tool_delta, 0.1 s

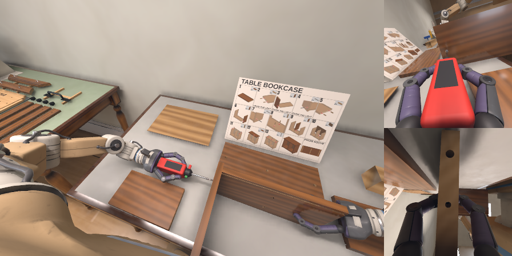R 328 513 155, -79 52 31, -36 0 -93, 10, tips 0 -15 145, 0 12 145. L -44 506 295, 94 5 -35, -35 21 -91, 34, tips 0 25 145, 0 -26 145. Base. Head 28 44. Camera 578, 0 70 72, 100 0 0

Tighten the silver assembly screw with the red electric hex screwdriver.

R498500504499501500490t500537475i500451457 L501500493500501495485t500460478i500555463 B500500500
